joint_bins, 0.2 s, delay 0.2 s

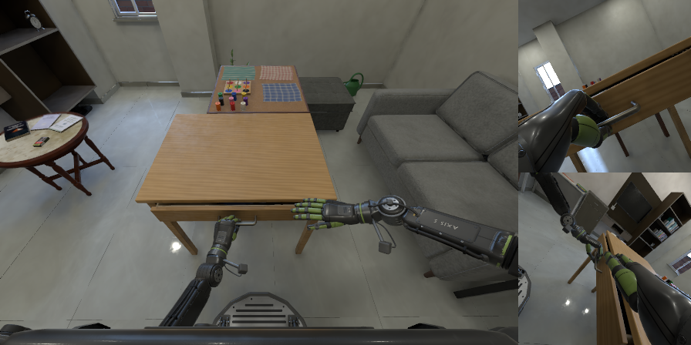R joints 40 67 -76 100 -49 33 91, 373 -203 789, 8 30 -95, 22 93 31, 29, tips 55 104 75, 27 143 97, 4 153 102, -18 145 98, -40 123 85. L joints -12 6 -20 79 29 16 -14, 434 85 677, 64 -27 -72, -75 0 -67, 0, tips 15 -41 123, 20 -53 125, 5 -48 122, -13 -49 122, -27 -55 109. Torso joints 438. Base. Head 0 50. Camera 99 -2 1403, 64 0 -77, 0 -100 0

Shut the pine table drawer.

128 128 128 128 128 128 128 79 128 128 128 128 128 128 128 128 128 128 128 128 128 128 128 128 128 128 128 128 128 128 0 128 128 128 128 128 128 128 128 128 128 128 128 128 128 128 128 128 128 128 128 128
